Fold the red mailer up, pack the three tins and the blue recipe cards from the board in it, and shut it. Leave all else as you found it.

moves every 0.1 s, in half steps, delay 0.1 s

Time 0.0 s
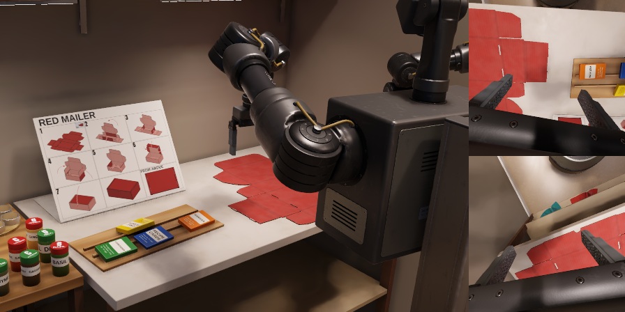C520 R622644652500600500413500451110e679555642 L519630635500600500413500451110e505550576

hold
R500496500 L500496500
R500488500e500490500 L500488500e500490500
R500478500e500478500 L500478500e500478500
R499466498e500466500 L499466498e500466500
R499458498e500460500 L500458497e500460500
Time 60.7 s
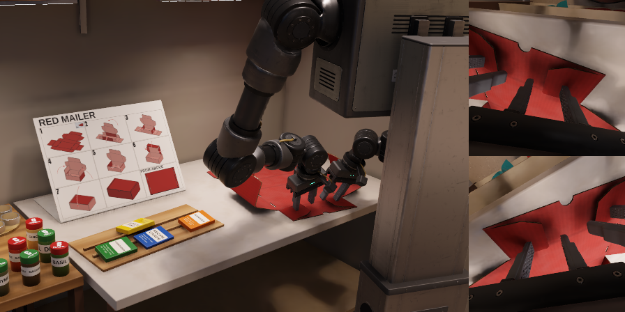C520 R583676663463591520415476453046e657622600 L562676649503591541415524453045e504616575

Le471478540
R500506500 Le470472549
Le474470551
Le474466555
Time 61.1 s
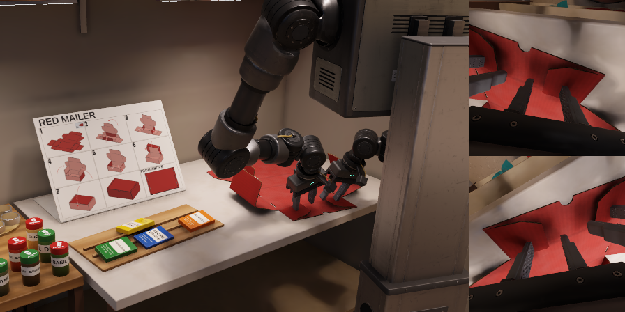C520 R583676663463591520415476453046e657622600 L562676649503591541415524453045e499611584

Le480470549
hold
hold
hold
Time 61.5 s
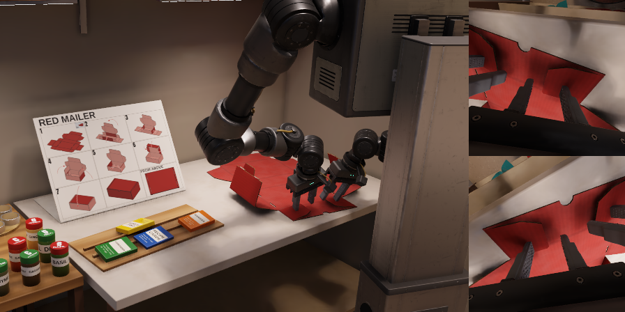C520 R583676663463591520415476453046e657622600 L562676649503591541415524453045e497607590

R511484504499500498500 L490488497510498513500
R521466511500500497500 L481470492518494524500
R533456520504500492500 L472460484522494528500
R542464521507500487500 L464464477522494528500
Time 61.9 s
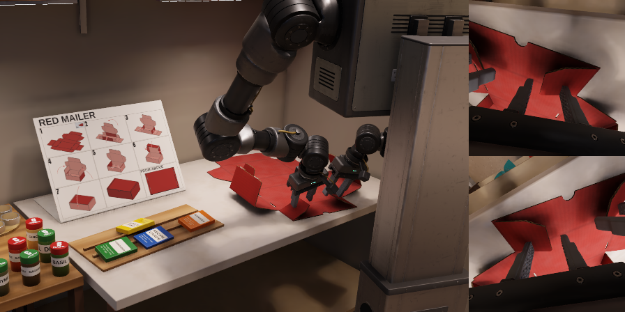C520 R588670665467592521414480453046e654623599 L557670647488585551414516452046e494604594

R548476526508500484500 L457478470520494530500
R550488522507502487494 L452492471520496533500
R546496497509512498500 L462506474521496534500
R543500464510522510500 L477512480522498531460
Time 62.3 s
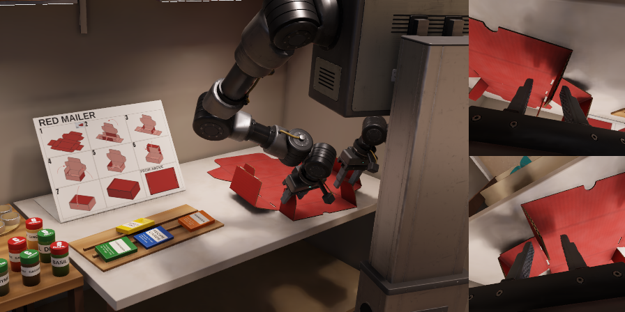C520 R596667668474593527412488455040e660622599 L549669642471574561413506451046e495595608

R538500445511526514500 L493510485517498522460
R535498440511526517500e650466508 L500504490510500513460
R530500444509528518500 L499504496505500506460
R525502450506530521500
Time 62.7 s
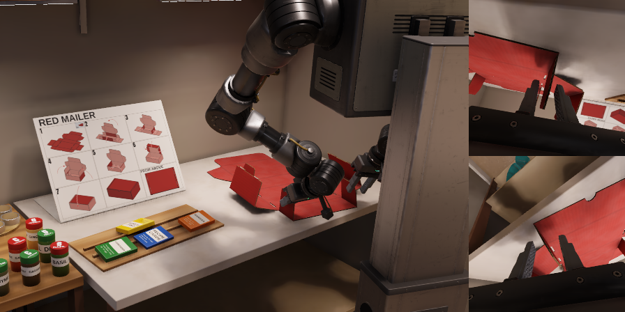C520 R604667655469587540406479473040e688617598 L548670640463564567413500451005e502595612

R511500466504532522497e538486473 L498502501494500499500
R499496483500532523500 L498498501487500493500
R489496496496530524500 L496496505477500487500
R483496501494530525500 L496496508471500482500
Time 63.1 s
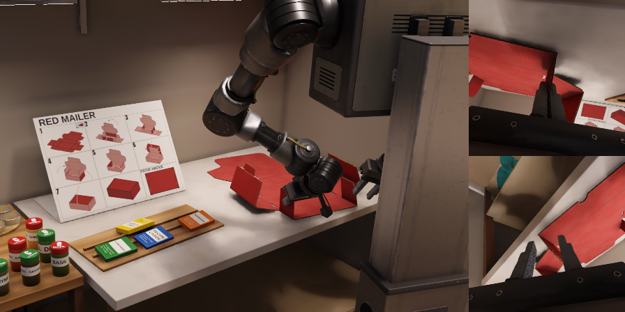C520 R604667651465582545407465492037e692615592 L548670640465571562413500451002e497596608

R481496502494530525500 L494496512468500482500
R483496501494528522500 L494496512468500482500
R486498501496526521500 L494496515468500482500
R487498500496524521500 L493498513469500483500
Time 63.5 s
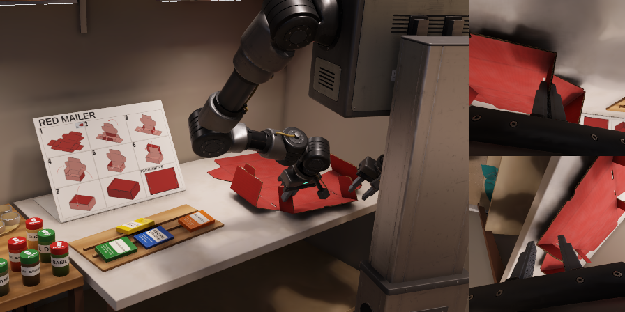C520 R600666652461577550415449514037e688617585 L547668644477588542413500451002e492608585

R488496501493524521500 L491498512469500483500
R487496503494526522500 L490500513468500482500e622562406
R486498501493528523500 L488502514465498481500
R484498499494530525500 L489504511465498481500
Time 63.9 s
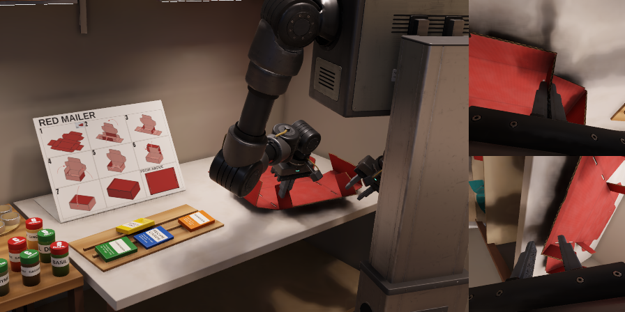C520 R598665652459574554427439529037e684618580 L545667646487596525412501452002e515620565

R484496502494530525500 L490504510464498483500
R484496502493530523500 L494506505474500490500
R484496502493530523500 L498506501488500494500
R484496499496530524500e471504472
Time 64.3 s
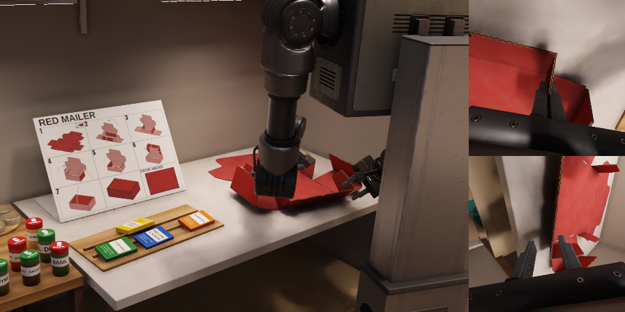C520 R595664652459570559447429546037e677618573 L544667648495600509412500452002e532621568

R484496499494528522500 L499506496497498500500
R479500512489524516500
R477506526485520509500
R483508523487510503500
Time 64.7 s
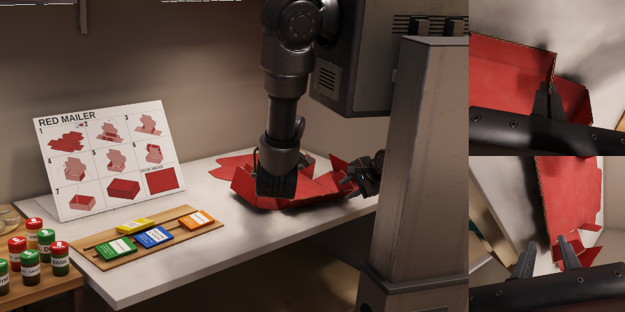C520 R591664654462569561465428559037e669620571 L543667648495599509413500451002e532621568

R492504509494504499500
R498500501
hold
hold
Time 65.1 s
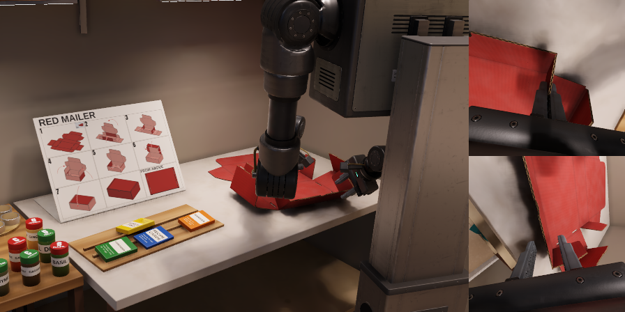C520 R590665655463571560466429562037e667620572 L543667648495599509413500451002e532621568

hold
hold
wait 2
R494514512500498503500
R487530525496496505479
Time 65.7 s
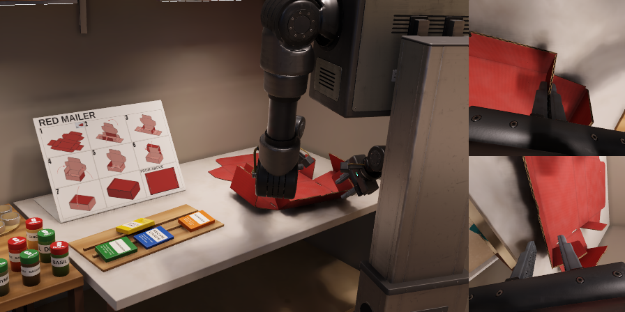C520 R589667657462570560466429562037e667621573 L543667648496599509413501451002e532621568

R483538533
R482534532
R487522520
hold
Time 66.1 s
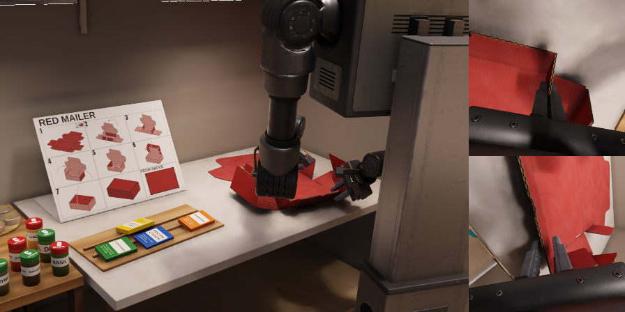C520 R587673662460571559466429562016e665622579 L543667648496600509413500451002e532621568

hold
R500500497500498500484
R500500500
hold
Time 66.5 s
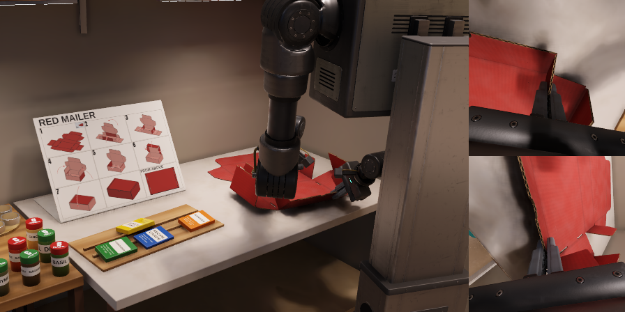C520 R587673662460570559466429562003e666622579 L543667648496600508413500451002e532621568

hold
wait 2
L500506497498500501524
hold
hold
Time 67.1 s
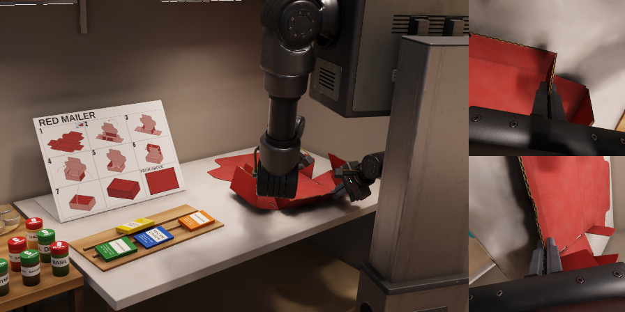C520 R586672662459570559466429561003e666622580 L543668648496600508413500451010e532621568

hold
hold
hold
L501498502
L497488510504500502500
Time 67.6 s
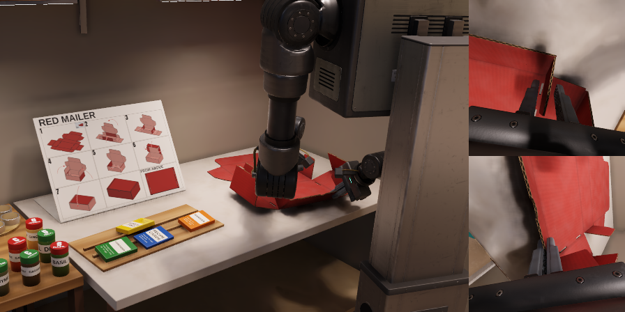C520 R587672662459570559466429561003e666622580 L543668648495600508413500451026e532621568

L492472519512500506500
L480452533521502511500
R500502500496502498500 L475438542527500515540
R498498501488502494500 L476448544523490510540
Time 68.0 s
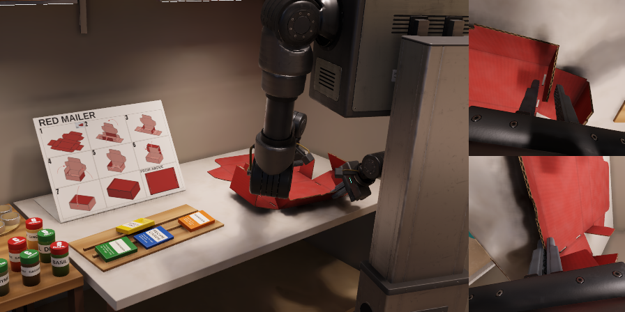C520 R587672662459570559466429561003e666622580 L541661652490598518412500452026e524621570

R496496505481500489500 L480470536511480501540
R496494508477500487500 L482488532504470495540
R497496510475500487500e473504536 L485496529498466491535
R496496508473500485500e468504540 L486500528497464490500
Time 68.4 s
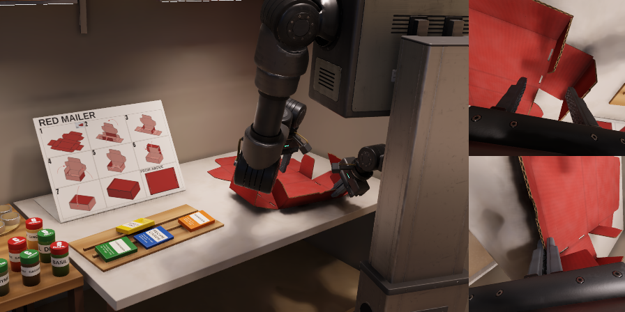C520 R586671663464579550462439569003e661623584 L537655660485596523421503438080e521619576

R496496508473500485500e461502538 L486498528497462490500
R496496508473502485500 L484500528497462490500
R495496509473502485500 L484498528498464491500
R495498509473500485500 L485500527498464491500
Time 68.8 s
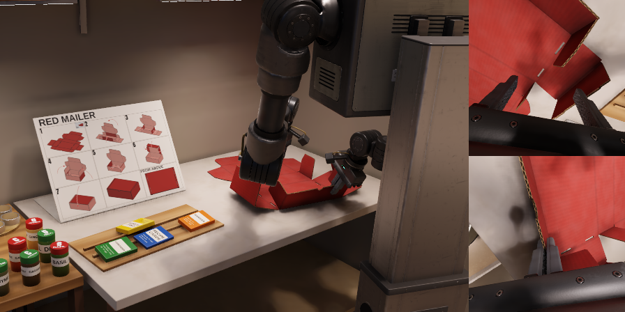C520 R585670665474591533457458580003e653623591 L533655666488598517444507418094e524617583

R495498509475500487500 L486500528497464490500
R495498509475500487500 L485502527497464490500
R495498509475500487500 L484502528497464490500
R495498509475500487500 L486502528498464491500
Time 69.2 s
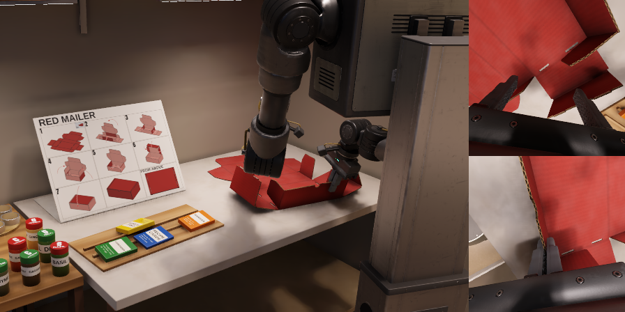C520 R584670667481597518454475585003e643622599 L531655671491599512464508407094e526614590

R495500509475500487500 L486502528498464491500
R495500509475500487500 L485502527497464490500
R496500508475500487500 L486502528497464490500
R496500505 L486504528497464490500
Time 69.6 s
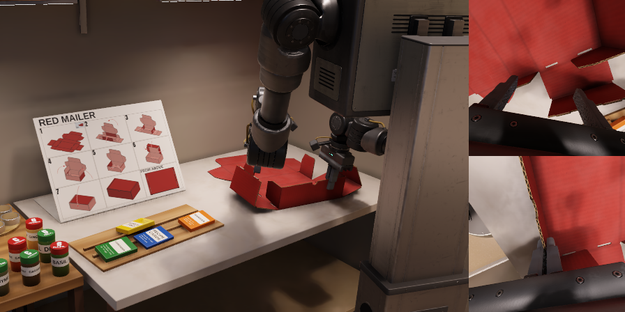C520 R583669668490600501452494588003e635619608 L528656677495600508490508401094e528611596

L486504531498462491500
L486504528498464491500
L485504527498464491500
L486506528497464490500
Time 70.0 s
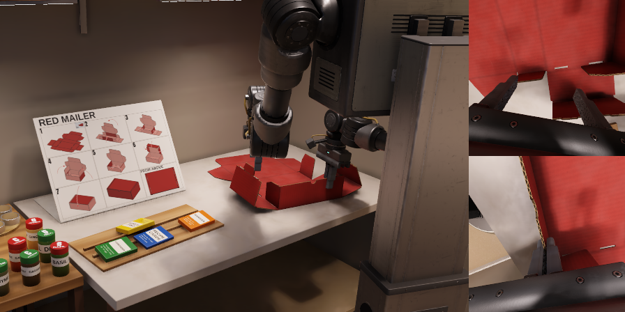C520 R583669669493600497452499588003e634619609 L525657683500600506517506402094e529607604

L488506530497464490494
R500500500497500500500 L486508528498466491500
L487514525497468492500
L492532516499480496500
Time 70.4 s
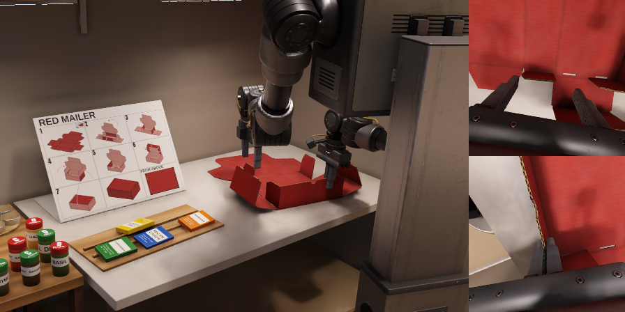C520 R583669669493600497452499588003e633618609 L522658689506600504541501409088e530601611

L496550508500490497500
L500564500
L500562500
L500540500
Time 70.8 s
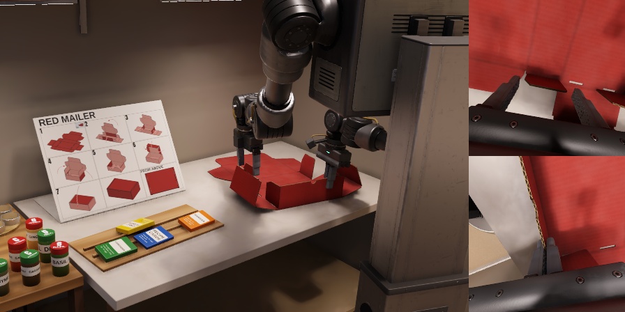C520 R583669669493600497452499588003e633618609 L521669690508600504548499412088e530599614

L501514502
L500502500
hold
hold
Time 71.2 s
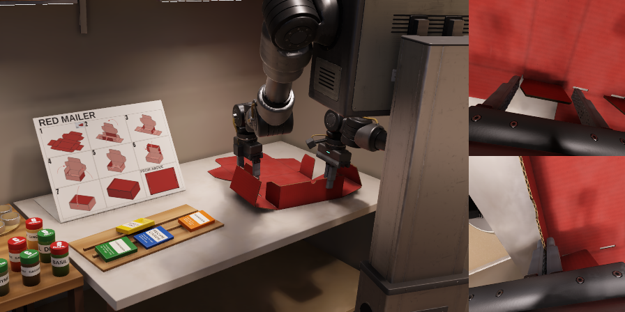C520 R583669669493600497452499588003e633618609 L521673691508600504548500412088e530598615

hold
hold
R500500497
hold
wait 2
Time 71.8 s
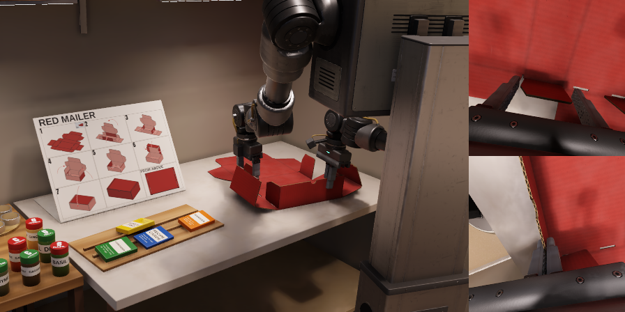C520 R583669669493600497452499588003e634619609 L521673690508600504548500412088e530598614

hold
R500506500 L498500501500500500470
R500514500 L500500503
R500520500 L498500504
R500524500 L498500504501500502500
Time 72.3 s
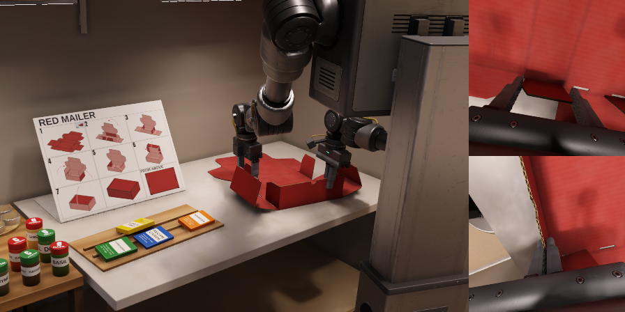C520 R583669669493600497452499588003e633618609 L521672691508600505548501412069e530597615

R500526500499502498500 L500500497512500509500
L502496493524500514500
L505492491531500517500
L507492489532500518500e507558414
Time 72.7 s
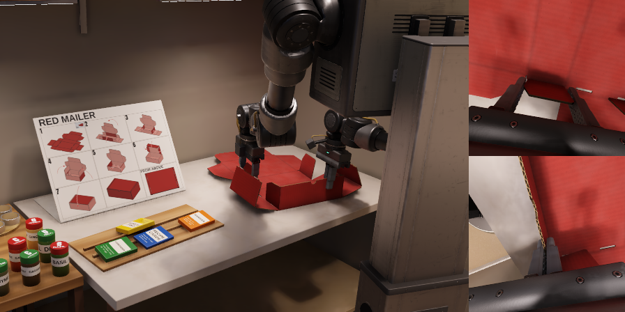C520 R583669669493600497452499588002e633618609 L521671690499598520547518414069e533607604

L509494488532500518500e500550414
L509496485531500517521
L511498484519500508500
L514498479503500500500
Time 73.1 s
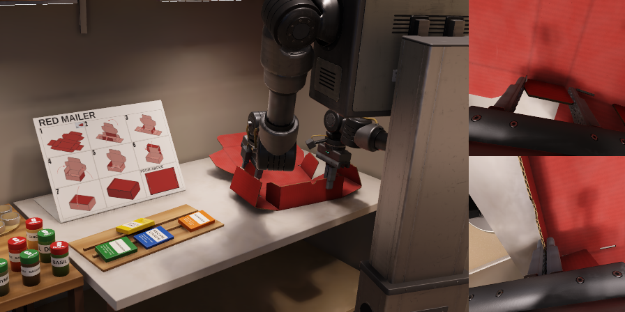C520 R583669669493600497452500588003e633618609 L523669687488591539544540420071e532615589

L523488467485502491500
L525474458473502485500
L529468452465500481500
L530470451464500480489
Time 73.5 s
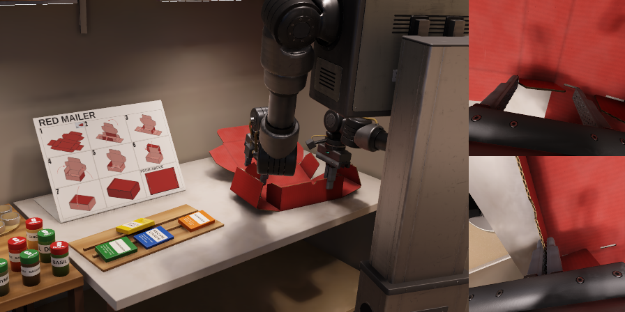C520 R583670668493600496451500587003e633618609 L527664679496596526546525415091e532615589

L529478450463500481500
L528488451465500481500
L526500455475500487500
L524514456487500493486
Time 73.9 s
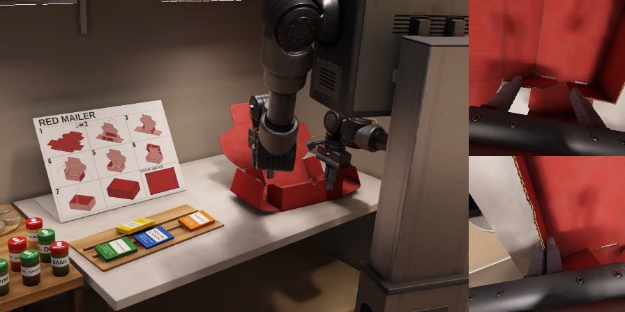C520 R583670668493600496451500587003e633618609 L533659670506600507548503412081e532614591

L519522463
L514522472
R500514503 L508518484
R500510503 L504516492
